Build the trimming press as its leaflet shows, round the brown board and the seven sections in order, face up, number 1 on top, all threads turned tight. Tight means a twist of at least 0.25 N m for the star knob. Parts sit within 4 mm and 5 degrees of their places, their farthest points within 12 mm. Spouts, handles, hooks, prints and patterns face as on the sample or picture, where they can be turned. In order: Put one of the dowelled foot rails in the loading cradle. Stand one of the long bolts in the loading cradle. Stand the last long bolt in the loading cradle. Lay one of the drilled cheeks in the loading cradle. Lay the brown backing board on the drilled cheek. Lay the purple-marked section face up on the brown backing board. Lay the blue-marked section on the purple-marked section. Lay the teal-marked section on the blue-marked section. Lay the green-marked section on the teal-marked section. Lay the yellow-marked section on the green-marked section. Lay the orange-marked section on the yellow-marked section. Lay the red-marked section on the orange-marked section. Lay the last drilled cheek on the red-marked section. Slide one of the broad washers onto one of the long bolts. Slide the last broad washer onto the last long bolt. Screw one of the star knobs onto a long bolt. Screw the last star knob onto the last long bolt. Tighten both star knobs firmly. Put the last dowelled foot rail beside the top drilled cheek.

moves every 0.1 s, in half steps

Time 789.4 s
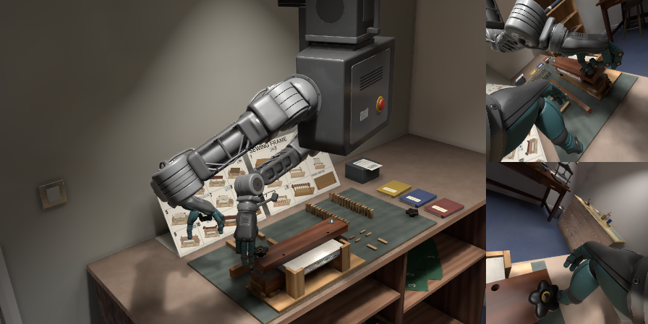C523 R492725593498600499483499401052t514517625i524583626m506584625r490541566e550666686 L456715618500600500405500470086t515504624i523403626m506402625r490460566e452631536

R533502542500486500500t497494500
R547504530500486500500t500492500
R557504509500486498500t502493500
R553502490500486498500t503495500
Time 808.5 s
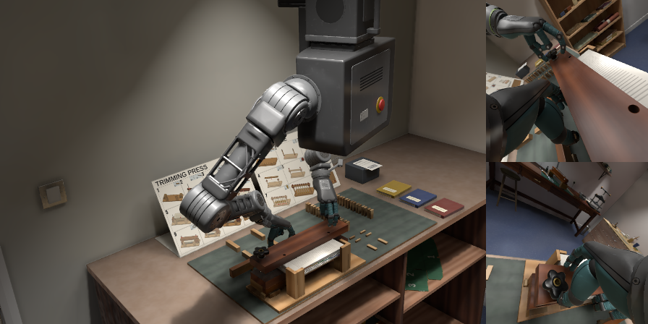C523 R560725647499600498512498401056t511513624i524584625m506584625r490540566e608644735 L518740630500600500418500443056t515488624i524417625m506418625r490460566e465655543

R555500496500484500500t503496500 L502500498i501500501
R551500480500486500500t505499500
R538500464500486500500t506501500
R521500456500486500500 L500498500
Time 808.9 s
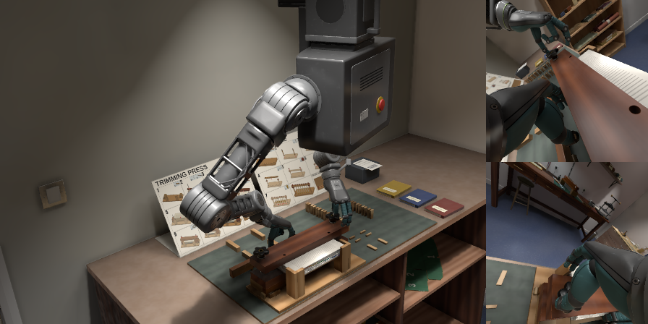C523 R570725646499600498523499403063t512505624i524584625m506584625r490540566e611643735 L518740630500600500418501443056t515488624i524417626m506418625r490460566e465655543

R501500452500486498500t504505500 L493486507
R485500454500484498500t501507500 L486472517500496500500
R465500468500484500500t499508500 L475464521500478500500
R453500485500484502500t496506500 L469462521500456500500i499500500
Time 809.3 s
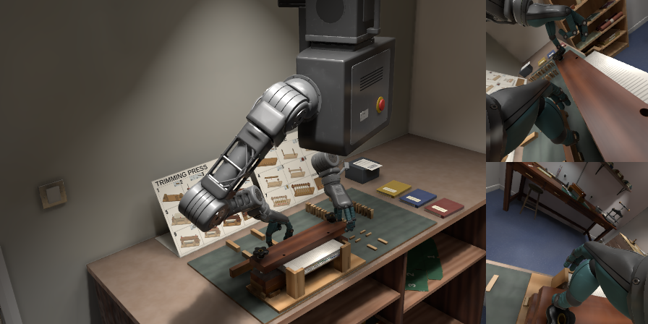C523 R571725637500600498533498406060t520508624i524584625m506584625r490540566e603651731 L516737632500600500419500441056t515488624i525418626m506418625r490460566e464653543

R451500504500486502500t495504500 L464464516500438500500
R453500521500486500500t494501500 L460462514502428500500
R467502541500484500500t495498500 L459466505502422500500
R482502550500484500500t496495500 L462470498500420500500
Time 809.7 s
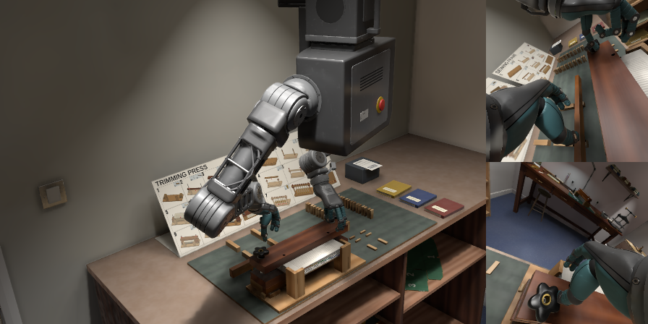C523 R562725639500600498544498410052t515516624i524584625m506584625r490540566e596651731 L507728635500600500458500409056t515488624i524418626m506418625r490460566e471653532

R504502553500486500500t498494501 L465474490500420500500
R521502549500486500500t501493501 L470474482502420500500
R540502537500484500500t503494501 L475478475502420500500
R550500522500484500500t504496500 L477480471500420500500
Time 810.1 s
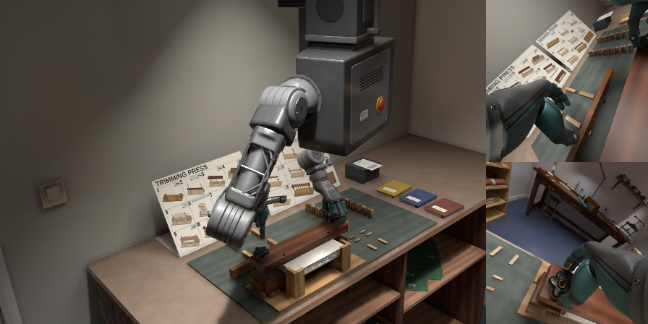C523 R565725648500600498553498416059t510510625i524584625m506584625r490540566e599646735 L501723632501600501513501401056t515488624i524418626m506418625r490460567e485655521

R552500500500486500500t505498500 L482482466500420500500
R548500483500486500500t506500500 L486482460500420500500e588512472
R538500466500486500500t505503500 L491484453498420502500e589510478
R521500458500486500500t504505500 L492486451498420502500
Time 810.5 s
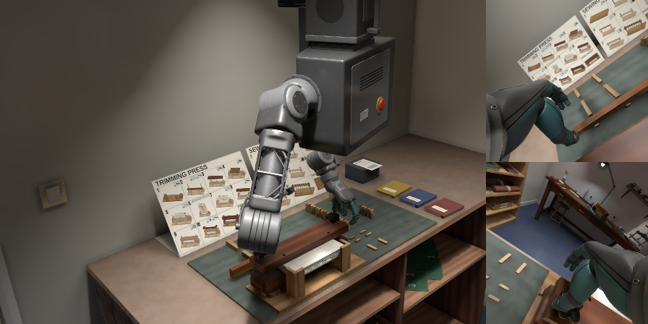C523 R574725646500600498562498422064t516504624i524584625m506584625r490540566e601646735 L497719625501600501564501423056t515488624i524418626m506418625r490460567e502657515

R501500454500484500500t501507500e454532479 L498490445500420500500
R483502456500484500500t499507500 L501492442500420500500
R465500468500484500500t496506500 L505492438498420500500
R456500483500486500500t495503500 L509496439498422500500
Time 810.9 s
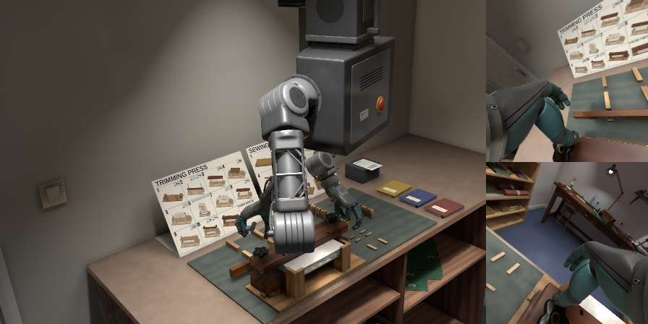C523 R574725639500600498569498428057t521512624i524584625m506584625r490540566e592653730 L496717615500600502593500462056t515488624i524418626m506418625r490460567e521658514

R451500506500486500500t494500500 L513500441498422500500e591502516
R453502523500484500500t494498500 L512504445498424500500e582504523
R465502540500484500500t495496500 L510508461498436500500
R480502550500484500500t498495500 L509512477498452500500
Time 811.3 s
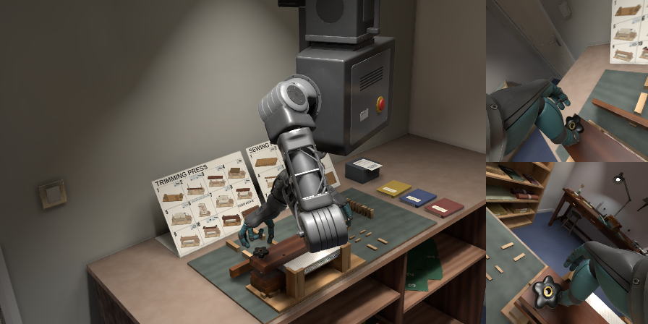C523 R565725640501600498577498436053t513516624i524584625m506584625r490540566e584653730 L498717603500600502599500515056t515488624i524418626m506418625r490460567e538658517

R504500553500486500500t500494500 L505508493500474500500
R521500549500486500500t503494500
R538500537500486500500
R547500526500486500500t505499500
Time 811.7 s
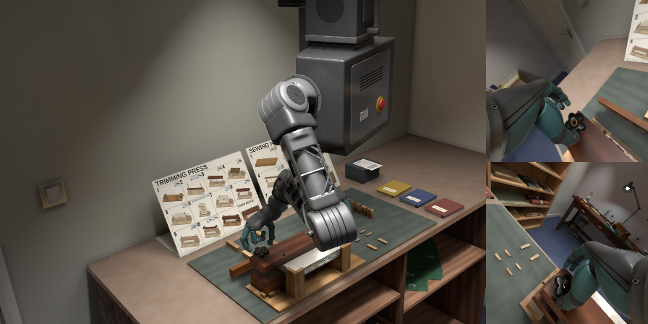C523 R567726651501600498584498445061t510508624i524584625m506584625r490540566e588648734 L499718601500600501595500531056t515488624i524418626m506418625r490460567e542659520

R543500509500488500500t506501500
R532500498500490500500t506503500
R519500496t504505500
R512500501t501506500
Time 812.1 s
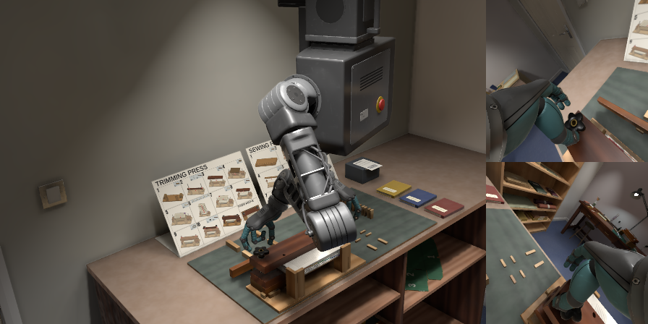C523 R574726652501600498587498451063t517506624i524584625m506584625r490540566e591647735 L499718602500600501595500531056t515488624i524418626m506418625r490460567e542659520

R507500509t500506500
R507500511t499506500
Rt498502500
Rt498499500
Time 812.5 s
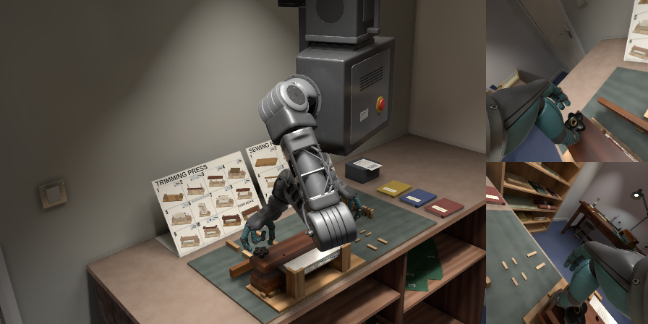C523 R576726654501600498587498451057t517512624i524584625m506584625r490540566e593646736 L499718602500600501595500531056t515488624i524418626m506418625r490460567e542659520

hold
hold
R481500508
R464500512
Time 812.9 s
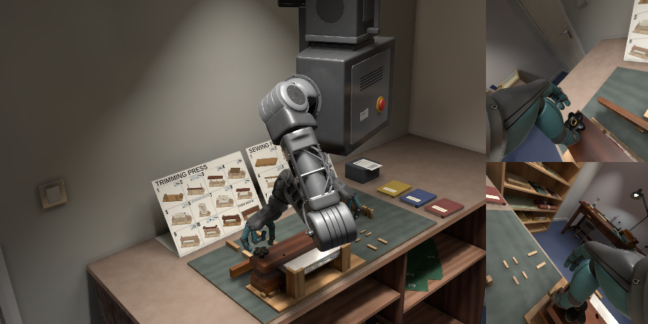C523 R575726654501600498587498451058t516510624i524584625m506584625r490540566e592646736 L499718602500600501595500531056t515488624i524418626m506418625r490460567e542659520

R451500504
R453500491
R456500477
R465500472
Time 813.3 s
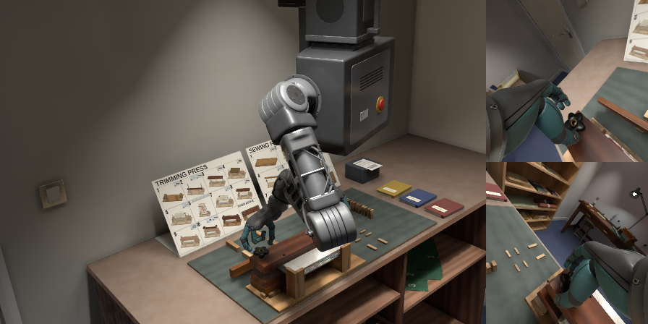C523 R564726652501600498587498451058t516510624i524584625m506584625r490540566e585648734 L499718602500600501595500531056t515488624i524418626m506418625r490460567e542659520

R485500476
R499500488
hold
hold
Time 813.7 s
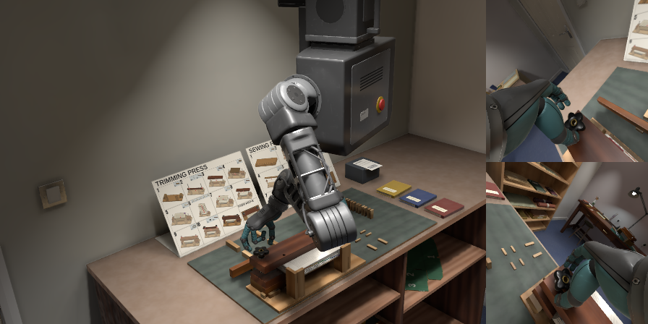C523 R563726650501600498587498451058t516510624i524584625m506584625r490540566e583650732 L499718602500600501595500531056t515488624i524418626m506418625r490460567e542659520

hold
R502500500502490500500 L500514500500496500500
R504500502502482500500 L500526500500492500500
R502500502504478502500 L500532500500490500500
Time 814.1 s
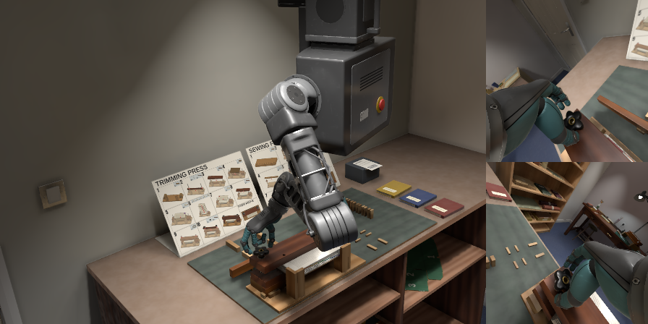C523 R564726650501600499590499456058t516510624i524584625m506584625r490540566e581650731 L499721602500600501594500533056t515488624i524418626m506418625r490460567e543660521

R502500504504482502500 L500526500500492500500
R502500500502488500500 L500518500500494500500
R502500500500494500500 L498508502
hold
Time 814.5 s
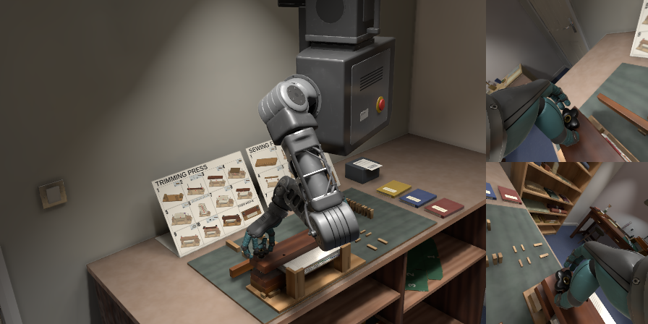C523 R564726650500600500594500465058t516510624i524584625m506584625r490540566e578650730 L499725602500600501593500537056t515488624i524418626m506418625r490460567e544661523

L500500500
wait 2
Rt499506500i500495500m500495500 Lt500495500i500504500m500505500
hold
Ri500495500m500495500 Lt500495500i500505500m500505500
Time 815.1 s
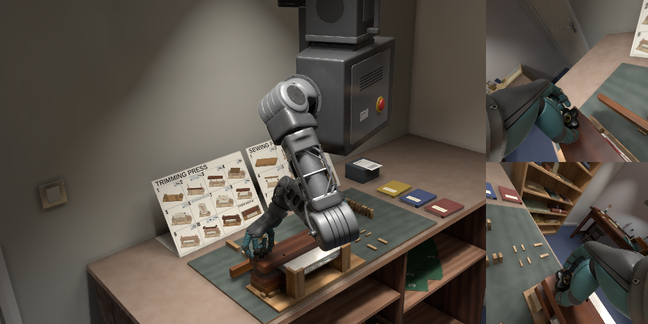C523 R564726650500600500594500465049t515515624i524579625m506579625r490540566e578650730 L499725602500600501593500537048t515484624i524421626m506422625r490460567e544661523

Rt500504500i500495500m500495500 Lt500496500i500505500m500505500
Rt500504500i500495500m500495500 Lt500496500i500506500m500505500
Ri500495500m500495500 Li500506500m500505500
Rt500503500i500495500m500495500 Lt500496500i500506500m500505500
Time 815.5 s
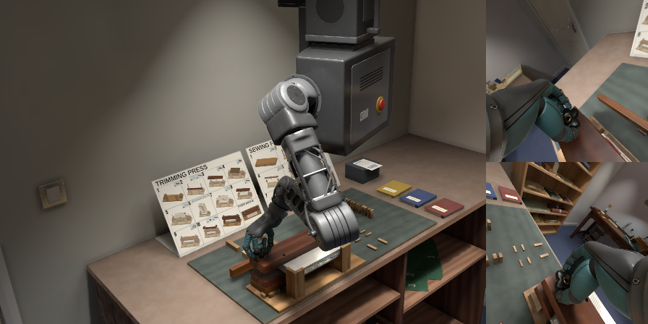C523 R564726650500600500594500465040t515518624i524574625m506574625r490540566e578650730 L499725602500600501593500537039t515482624i524427626m506427625r490460567e544661523

Rt500498500i500499500m500495500 Lt499500500i500502500m501500500
Ri500501500m500495500 Lt501487497i499506498m500505498r500500498
Rt501507499i500496499m500498499 Lt502474493i498512496m500511496r500500497
Rt502522496i499490498m500494497r500500497 Lt503466489i498516495m499516494r500500497
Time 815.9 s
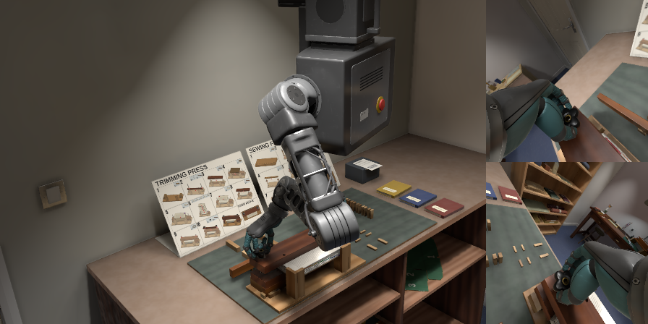C523 R564726650500600500594500465039t515517624i524573625m506570625r490540566e578650730 L499725602500600501593500537035t515479624i524429625m506428625r490460565e544661523

Ri499489498m500492497 Li498516496r500500497
R500500500500502500500t502520496i498488498m500491497r500500497 L500500500500502500500i498518495m500517494r500500497
R500500498500514498500t502521495i498487497m500491497r500500497 L500500500498520500500t503469490r500500497
R498500498500532498500t502523495i498485497m500490497 L500500500498542500500r500500497e450484458
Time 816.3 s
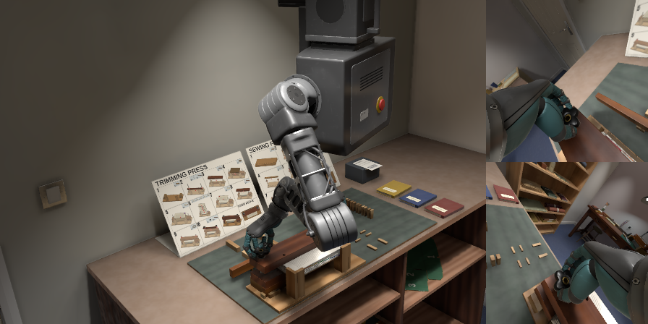C523 R564726650500600500593500462034t514521624i524572625m506568624r490540562e579650731 L499725602500600501595500533033t515478624i525430625m505429624r490460561e543660522

R496500496500564500500t503523494r500500497 L498500500498572500500
R496500498500592500500r500501497 L496500502500596500500t503468489m500515495r500499497
R498500498500608500500t504525493i497481495m500493498 L498500502500610500500e354432419
R496500500500610500500t505528491i497480494m500491497r500501498 L498500502500614500500
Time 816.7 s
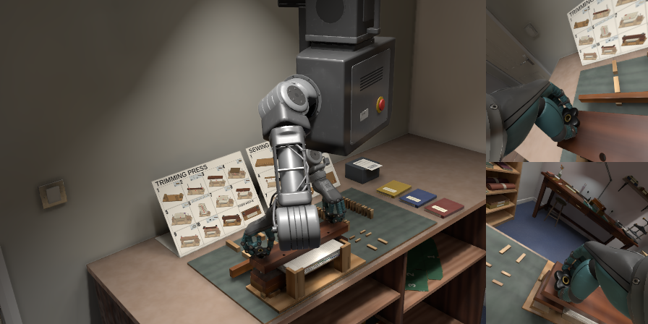C523 R564726650501600501557500418031t513522624i525572626m506565624r490541559e596647735 L499725602500600500596500473032t516478624i525431625m505430625r490459557e521651507

R496500500500612502500t505531490i496478494m500490497r500501498 L498500502500614500500t502468489r500499499
R496500500500610502500t506533489i496477493m500489496 L498500502500612498500
R496500500500606502500r500501499 L498500502500606498500
R496500502500600502500m500490496r500501499 L498500502500602498500
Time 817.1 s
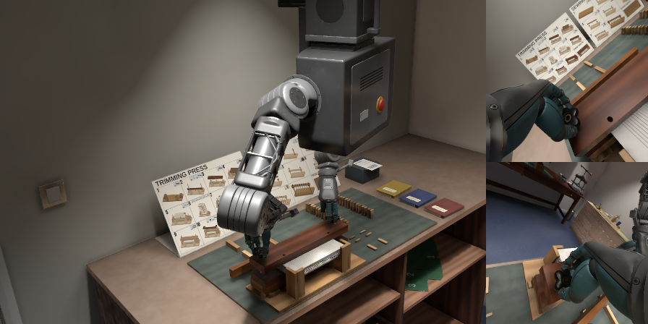C523 R563726650501600500476501403031t513522624i526572626m506564624r490542557e618640735 L499725602501600499542499409032t516478624i525430625m505430625r490458557e491635502

R498498502500588500500 L498500502500590500500
R498498500500576500500 L498500500502578500500r500499499
R498500500500568502500 L498500502502570498500
R498500500500564502500 L498500502500566498500
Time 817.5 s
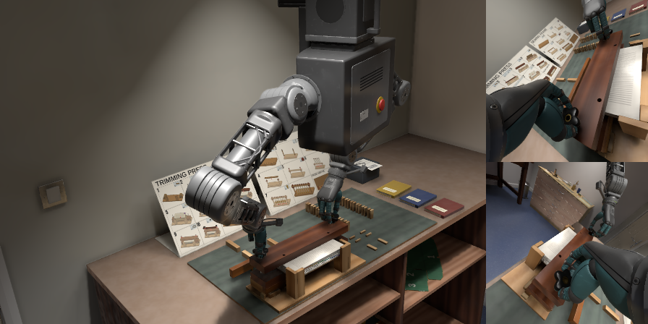C523 R562726650501600500430500429031t513522624i526572626m506564624r490543556e632638729 L500725602501600500488500401032t517478624i525430625m505430625r490457556e475627506

R500498500502562500500 L498500502500562500500
R498498500502560500500t507533488r500501500 L498500502500558500500
R498500500502558500500 L498500502500558500500
R498500500502560500500e540514448 L498500502498562500500
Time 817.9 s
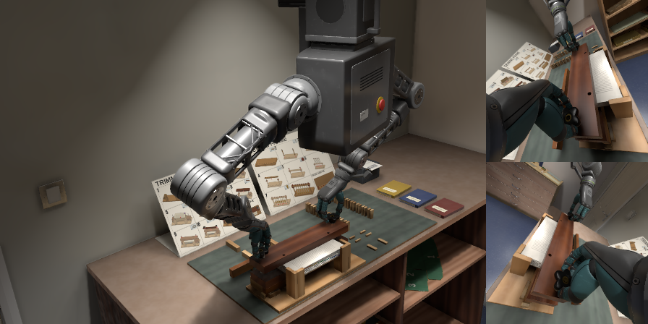C523 R562726651501600500409501458030t514523624i526572626m506564624r490543556e643639719 L500725602500600500454500411032t517478624i525430625m505430625r490457556e467624512

R498500498502568500500 L498500502500568500500t499468489
R498500500502572500500 L498500502500574500500
R500500500502582500500 L500500500500584500500
R498500500502596500500e539534386 L500500502498598500500
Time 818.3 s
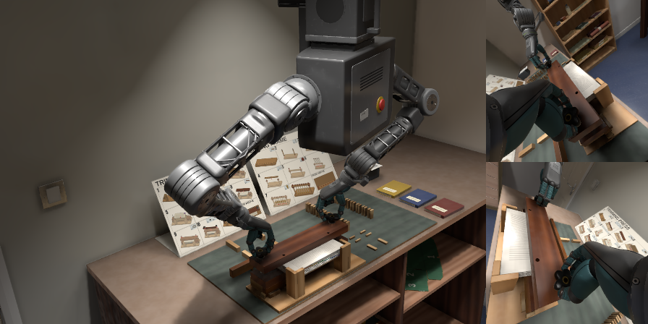C523 R562726651501600500401501515030t514523624i526572626m506564624r490544556e651643705 L500725602500600500412501452032t517477624i525430625m505430625r490457556e462628518

R500500500502608500500 L500500500498608500500
R500500502502612500500t507533489i495477493m500491497 L500500500498614500500
R500500502502614498500 L500500500500616500500
R500500500502614498500e488534338 L500500500500616500500
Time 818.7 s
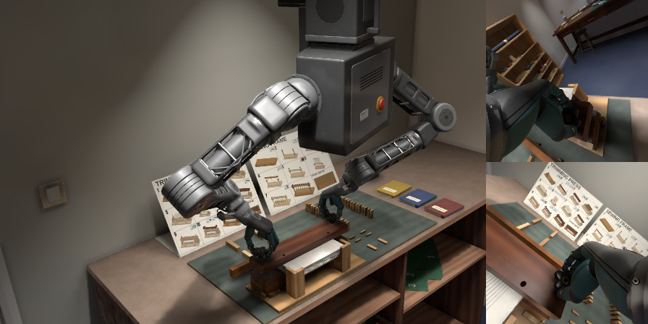C523 R563726652501600500440501580031t515523624i525572626m506564624r490544556e656650677 L501725601501600501404501528032t516477624i525430625m505430625r490457556e457637533

R500500500502614498500 L500500500498614500500e477538596
R502500500502614500500 L500500500498614502500
R502500500500604498500e446518375 L500500500498606502500
R502500498500584498500e446524423 L500500500500584500500
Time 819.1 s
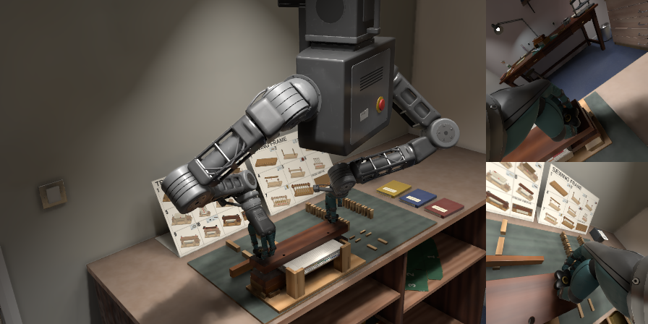C523 R564726652501600499510501600031t515522624i525572626m506564624r490544556e649654648 L500725601501600500449501586032t516477624i525430625m505430625r490457556e454644550

R500500500500556498500 L500500502500556500500
R500500498502528498500 L500500502500528500500
hold
R498500500
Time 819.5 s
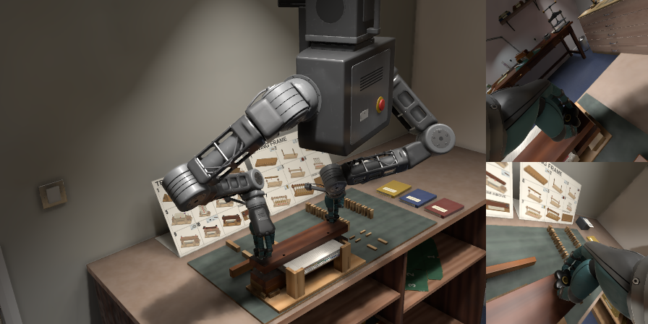C523 R564726651501600500528499596031t515523624i525572626m505564624r490544556e644656642 L500725601501600499465501594032t516477624i525430625m505430625r490457556e453645555

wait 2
Rt505527491i496480494m500494498 Lt500475492i497514496m501512495
Rt502511498i498492498m500498499 Lt500490498i499505499m501505499
Rt500499500i500501500m500501500 Lt500501500i500499500m500499500
Rt500497500i501502500m500503500 Lt500503500i500497500m500498500
Rt500495500i500504500m500505500 L500500500t499505500i500496500m500496500
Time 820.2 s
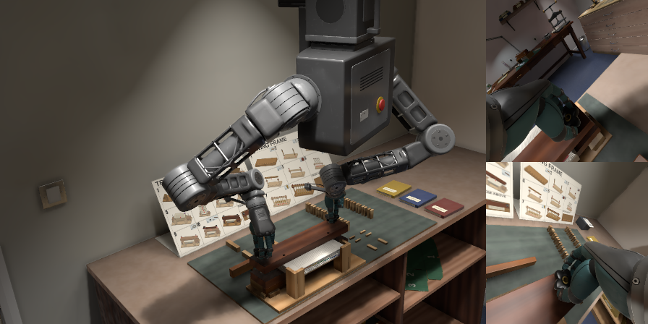C523 R564726651502600500528499596036t515520624i525575626m505566624r490544556e643657642 L500725601501600500464501593038t516480624i525427625m505427625r490457556e453645556

Rt500486500i499514500m501519501r500498504 Lt499513500i499488500m500487500r500502504
Rt501486499i499513499m501521500r500499505 Lt499512500i499487500m501486500r500503506
Rt500493500i499504499m501515500r500499505 Lt499507500i499492500m501492500r500503507
Rt500501500m501503500r500499505 Lt500501500i499499500m501500500r500501506
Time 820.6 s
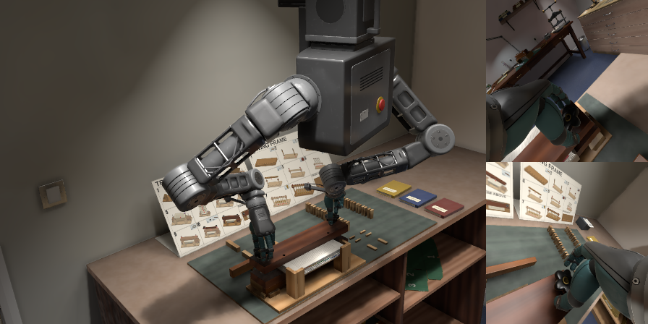C523 R563726651501600500528499596064t515507624i524586625m506587625r490542561e643657642 L500725601501600500465501594062t515491624i524415625m506414625r490460562e453645555

Ri500497500m500498500r500499504 Lt500499500
Rm500497500r500499504
Lr500500501
Lr500500501
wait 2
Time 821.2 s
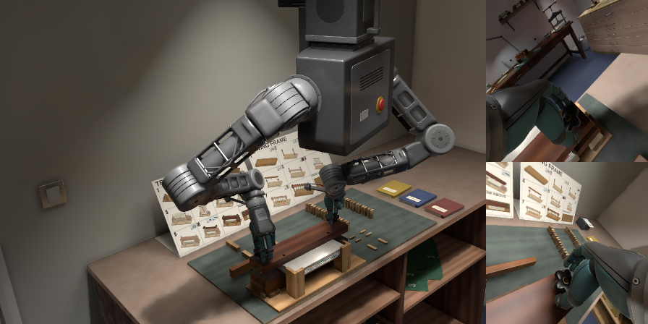C523 R563726651501600500528499596058t515510624i524584625m506584625r490541566e643657642 L500725601501600500465501594059t515490624i524416625m506416625r490460566e453645555

R500500498500478500500 L498498502500478500500
R498502496500454500500e528498558 L496498502500454500500
R500502496500426500500 L496500502500426502500
R500500500498406502500 L498500502500406500500
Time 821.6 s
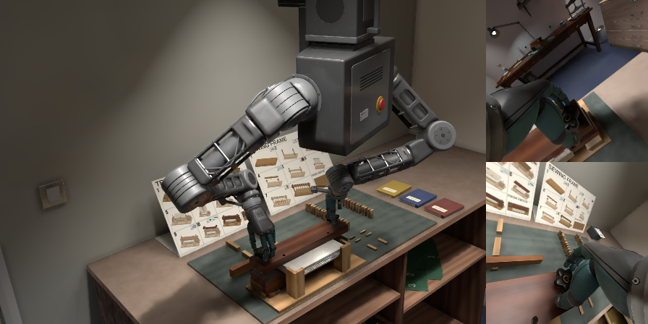C523 R563726651501600501507499600058t515510624i524584625m506584625r490541566e648656652 L500725601501600500446501584059t515490624i524416625m506416625r490460566e454643550

R502500500498394500500 L500500500500394500500
R500500500500392500500e527476650 L498500500502390500500
R498500500500392502500 L498500498502390500500
R502500500500392502500 L498500500502392500500
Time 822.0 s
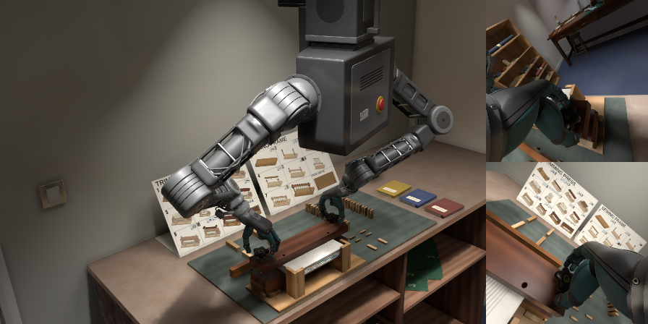C523 R563726651501600501431500572058t515510624i524584625m506584625r490541566e654651681 L500725601500600500401500516059t515490624i524416625m506416625r490460566e458637532

R502500500498392500500 L500500500502392500500
R500498500498394500500 L498500500502394500500
R498498502498402500500 L498500500502402500500
R500500502498412502500 L502500500502410500500
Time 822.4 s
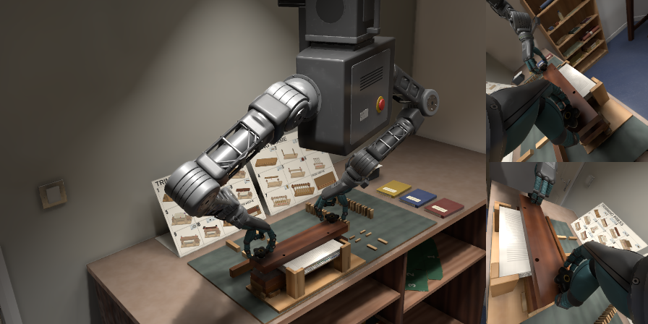C523 R563726651501600501400500506058t515510624i524584625m506584625r490541566e650643707 L499725601500600500416500445059t515490624i524416625m506416625r490460566e463628518

R500500502498422502500 L502500500502420500500
R500498500500434500500 L502500498502432500500
R498498500500442500500 L502500498502442500500
R498500500498446500500 L502498498502446500500
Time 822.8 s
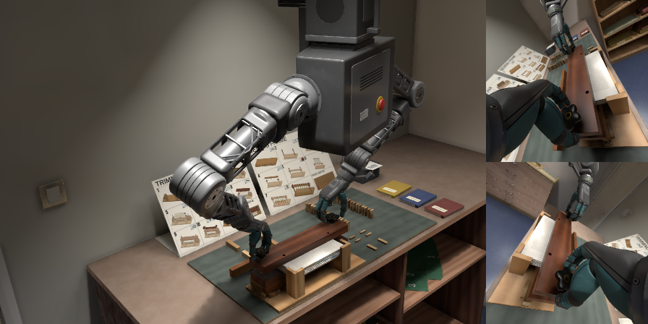C523 R564726651500600501407500463058t515510624i524584625m506584625r490541566e642638720 L500725601500600500449500414059t515490624i524416625m506416625r490460566e467624512

R498500502498446500500 L502500500500446500500
R498500502500444500500 L500500500500444500500
R500500500500442500500 L500500500500442500500
R500500500500442500500 L500500500500440500500
